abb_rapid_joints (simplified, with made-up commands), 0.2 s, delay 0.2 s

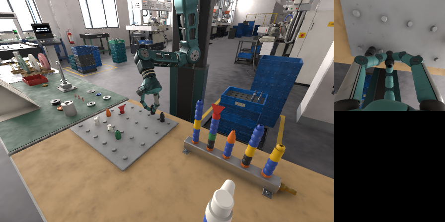R joints 35 -19 118 41 -100 93, 271 -47 62, 0 0 -100, -51 -86 0, 15, tips 0 -15 151, 14 8 152, -15 9 151. Torso joints 842. Base. Camera 815 308 438, -76 -38 -52, -45 89 -1
MoveAbsJ [35.1,-18.6,118.3,40.8,-100.0,93.0], v10, fine, tool0;
g_MoveTo 15.5;
Set_thumb [0.0,-15.0,151.5];
Set_index [13.8,7.9,151.9];
Set_middle [-14.8,8.6,151.2];
Set_torso [841.6];
Set_base [0.0,0.0,0.0];

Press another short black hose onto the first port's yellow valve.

MoveAbsJ [18.9,-18.7,134.9,41.6,-105.7,112.1], v400, fine, tool0;
g_MoveTo 13.6;
Set_thumb [0.0,8.9,136.4];
Set_index [-16.7,-9.7,127.5];
Set_middle [14.5,-9.1,129.0];
